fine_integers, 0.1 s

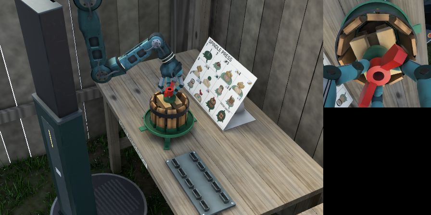R 339 -182 229, -1 2 -100, -48 88 3, 34, tips 0 -22 153, 23 13 154, -23 13 154. Base. Camera -620 -1279 1302, 50 60 -63, 77 -64 1
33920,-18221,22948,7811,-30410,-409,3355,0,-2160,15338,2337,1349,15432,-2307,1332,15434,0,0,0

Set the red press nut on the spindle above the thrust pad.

33927,-18224,22842,4322,-31128,-411,1840,0,-1860,15137,1708,990,15232,-1697,984,15248,-17,0,-2
